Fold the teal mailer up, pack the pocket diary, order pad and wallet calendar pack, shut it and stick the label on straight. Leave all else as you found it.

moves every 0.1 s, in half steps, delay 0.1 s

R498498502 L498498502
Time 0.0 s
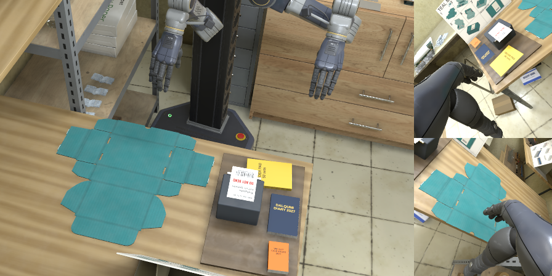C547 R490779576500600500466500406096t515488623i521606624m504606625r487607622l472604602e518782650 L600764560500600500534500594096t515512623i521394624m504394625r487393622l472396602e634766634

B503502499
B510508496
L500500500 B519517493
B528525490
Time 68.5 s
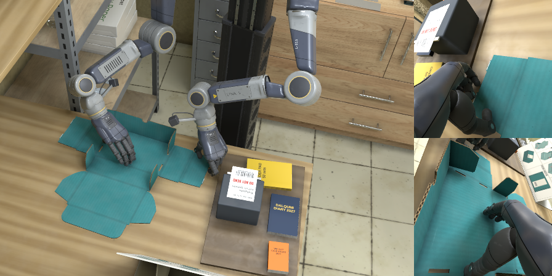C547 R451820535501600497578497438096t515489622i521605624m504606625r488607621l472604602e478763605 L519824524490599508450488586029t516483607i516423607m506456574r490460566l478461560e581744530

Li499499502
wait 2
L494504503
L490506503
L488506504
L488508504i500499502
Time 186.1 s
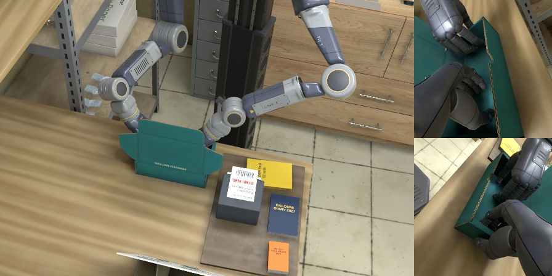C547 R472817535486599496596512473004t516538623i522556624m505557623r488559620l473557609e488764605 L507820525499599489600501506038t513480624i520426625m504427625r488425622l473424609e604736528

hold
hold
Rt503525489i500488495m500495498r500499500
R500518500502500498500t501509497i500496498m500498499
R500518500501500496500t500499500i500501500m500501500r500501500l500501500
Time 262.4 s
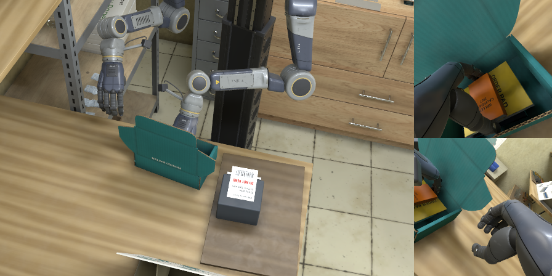C547 R452787548504598481502481402029t515525624i521569625m504568625r488569621l472571609e489769642 L496814527500600499538501592090t515504624i524399625m506399626r490457556l478458551e585765560

L502480500e498494486
L502460502502500500500e498492482
L502440504m500497499e498492484
L514432502502498502500e505498495
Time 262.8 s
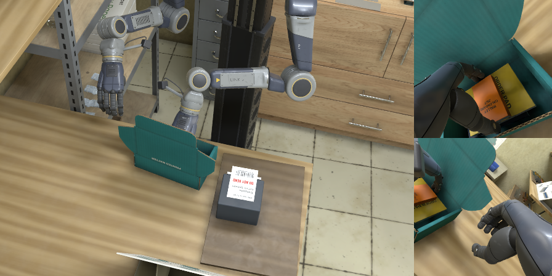C547 R452788548504598481502481402029t515525624i521569625m504568625r488569621l472571609e489769642 L496807527500600500538500593091t515504624i524399625m507397626r490457556l478458551e585764558

L536430495503496506500t500501500m500502500r500501502l500501502e524504513
L557434489506492511500t500502500m500504500r500503504l500501503e541508535
L572436483508490513500i500501500r500502506l501502505e547510550
L569446485506490513500r500501504l501501503e540506545
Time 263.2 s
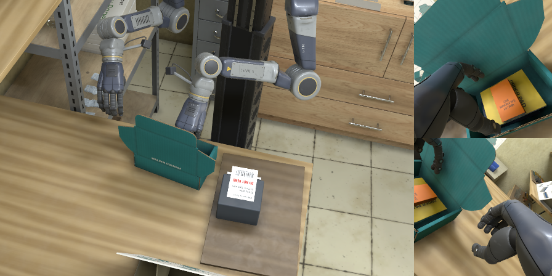C547 R452787548504598481502481402029t515525624i521569625m504568625r488569621l472571609e489769642 L505792525493600503534500594092t515506624i524399625m507399625r490459559l478459553e593765565

L549464490505492509500l501502504e528502527
L528480494r500500502
L512492498r500500502l501501503
L502500502500500500500r500500502l500500502
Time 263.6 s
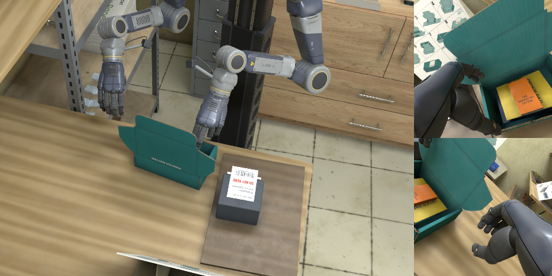C547 R452787548504598481502481402029t515525624i521569625m504568625r488569621l472571609e489769642 L514785523487599505530499596092t515507624i524400625m507399625r490460563l479461558e597766569

L500500502r500500502
Lr500500502l500500501
B496499500
B484496500
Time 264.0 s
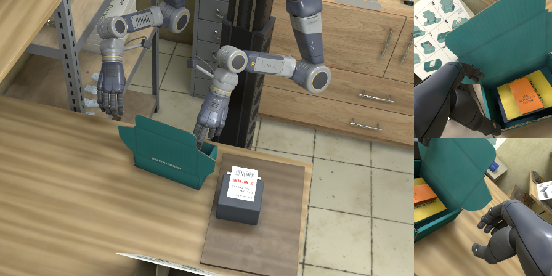C547 R452788548504598481502481402029t515525624i521569625m504568625r488569621l472571609e489769642 L514785523487599505530499596092t515507624i524400625m507399625r490460565l478461559e597766569

B469491500
B458488500
B453487500
B457488500
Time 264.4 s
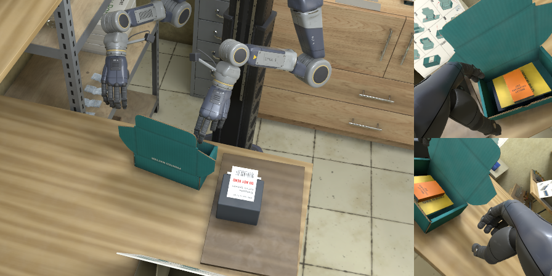C547 R455787563504598481502481402029t515525624i521569625m504568625r488569621l472571609e492769661 L517785537487599505530499596092t515506624i524400625m507399625r490460566l479461560e601766587

B468491500
B484495500
hold
hold
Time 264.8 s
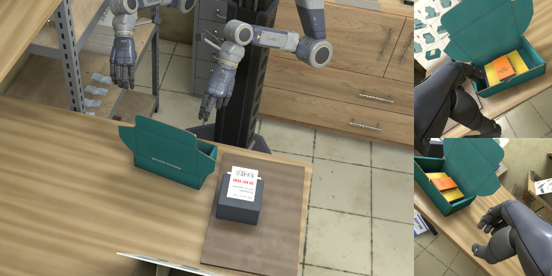C547 R458787577504598480502480402029t515525624i521569625m504568625r488569621l472571609e494769668 L520785551487599504529499596092t515507624i524400625m507400625r490460566l479461560e602766595

hold
hold
L504494514
hold
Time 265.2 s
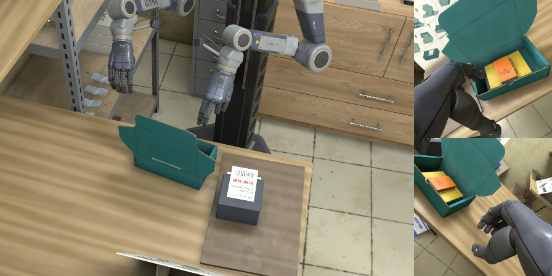C547 R457788574504598481502481402029t515525624i521569625m504568625r488569621l472571609e494769668 L519785549487599505530499596092t515507624i524400625m507400625r490460566l479461560e602766595

hold
hold
hold
hold
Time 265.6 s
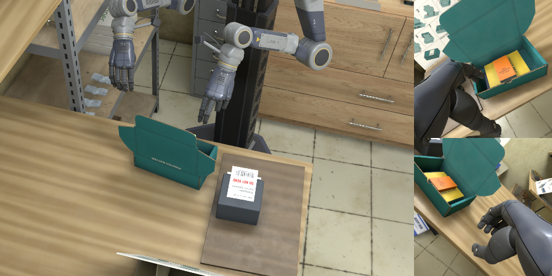C547 R458788575504598481502481402029t515525624i521569625m504568625r488569621l472571609e494769668 L519785549487599505529499596092t515507624i524400625m507400625r490460566l479461560e602766595

Rt500498500i500502501m500499499
Rt499489502i498513503m500488492r500493497l501497500
Rt500476501i496524501m501478475r501478482l504484494
Rt500469499i495528498m502479460r502470460l507470477
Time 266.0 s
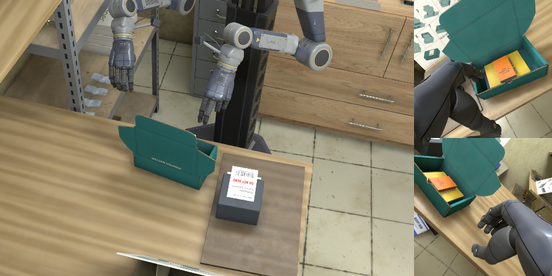C547 R458787575504598481502481402035t515519626i521577628m504561620r488565620l473569609e494769668 L519785550487599505530499596092t515507624i524400625m507400625r490460566l479461560e602766595

Rt501473497i496524496m502488461r502480453l506472459
Ri497514497m501499477r501494465l502486461
Rm500499490r500500486l500498475
Rm500499496r500500498
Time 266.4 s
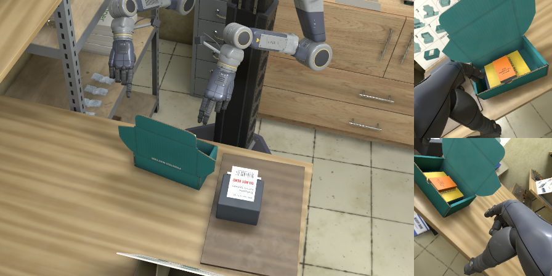C547 R458788575504598481502481402071t515489623i515605624m506545577r490540570l479539566e494769668 L519785549487599505530499596092t515507624i524400625m507400625r490460566l479461560e602766595

Rr500500498l501500496
Rr500501497 Lt500501500i499499500m500503500
Lt500502500i497498500m499518496
Lt500504499i494496499m498544481
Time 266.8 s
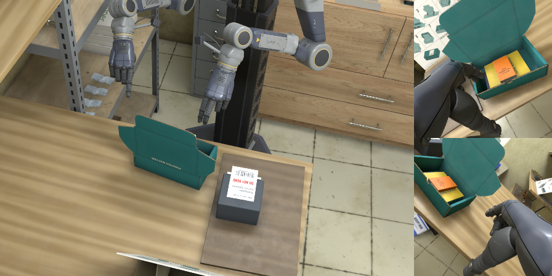C547 R458788575504598481502481402072t515488623i515605624m506543575r490540567l479539560e494769668 L519785549487599505530499596092t515507624i523399625m506401625r490460566l479461560e602766595

Lt500504499i493496499m499551458
Lt500504499m501536455
hold
Li499500500
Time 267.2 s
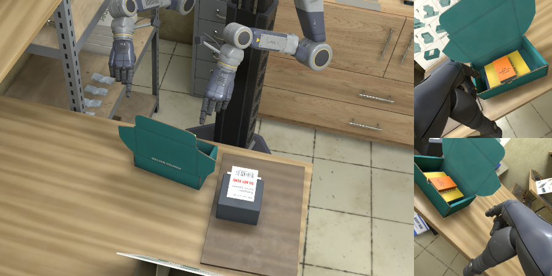C547 R458788575504598481502481402072t515488623i515605624m506543575r490540566l479539560e494769668 L519785549487599505529499596072t515512623i516394624m506456581r490460566l479461560e602766595

Lm500500497
Rt500502501i500499501 Lt500498501i499501501
R503494496498502498500t500510502i500490502 L505496493500498502500t500490502i499509502m500500499
R504484485497504494500t500512501i500489501 L512492480501494506500t501488501i500511501
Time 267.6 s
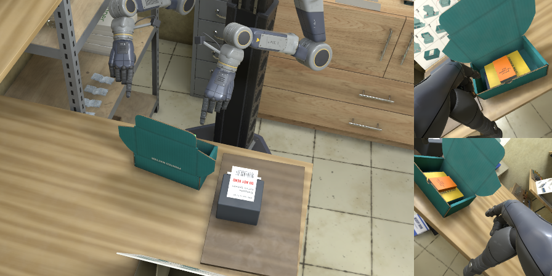C547 R458787575504598481501481402070t515489623i515604624m506543575r490540566l479539560e494769668 L519785549487599505529499596071t515512623i515396624m506456575r490460566l479461560e603766595

R506472469494506487500t500513501i500485501 L523486461502490514500t500487501i500515501
R508460453491510481500i500488500 L531482444505486520500i500512500
R511452444489510479500i500488500 L538478433505484522500i500512500
R511450442489510477500t500503498i500489500 L539476428505484524500t500497498i500512500
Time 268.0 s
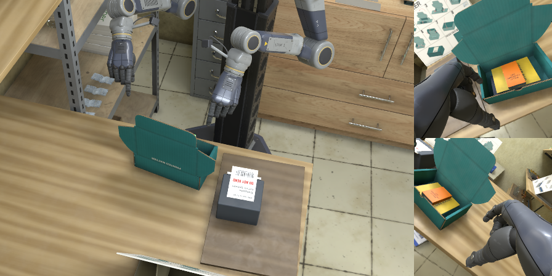C547 R459780566514596475493476403046t516504626i515587626m506543575r490540566l479539560e496769656 L524782539476597506521499598047t515497626i515413625m506457574r490460566l479461560e606765597

R509450442491512475500t500507499i500488500 L537476429507484523500t500492499i500512500e520490485
R511448442491512475500t500510500i500488500 L535478431507484523500t500490500i500512500e521488477
R511450442491512477500t500511500i500495500 L537478431507484523500t500489500i500510500e519488475
R511450442491510477500t500511500i500495500 L537478431509484523500t500489500i500505500e518486471
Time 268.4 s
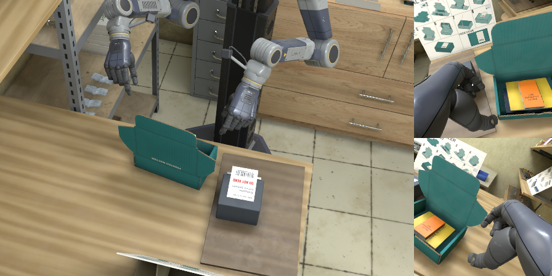C547 R462769552529590467480472406032t516511625i515572626m506543574r490540566l479539560e498767641 L531777523458590507509496599032t515489624i515427625m506457574r490460566l479461560e610763592

R511450442493510475500t500510500 L528478434507486519500t500490500i500504500e515480464
R509452442493510475500t500499500 L516480439506490515500t500490500
R509458442493510477500t500509498i501487497m500501498r500500498l500500499 L501482445503494510500t501497500i501507499
R509466442493508481500t500504500i500499500m500501500r500500499l499500500 L490486453501496504500i500501500
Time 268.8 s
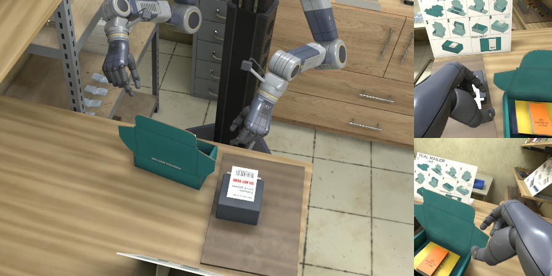C547 R465758538543581459468472410022t515519625i515569626m506543574r490540566l479539560e499762628 L536772508445583508501491600017t515477625i515432626m506457574r490460566l479461560e613758583

R510478440496506486500t500511498i501492498m500500499l500500499 L482488458t500497499i500503499
R510494440t499500501i499506501m500500501 L479488460t501487497i501510497m500500498r500500498l500499498
R510502450498502498500r500500501l501500500 L479490466t499500500i500499500m500499500r500500501l501500500
R506504465t500497501i499506501 L482492472t499501501i499496501m500500501r500500501
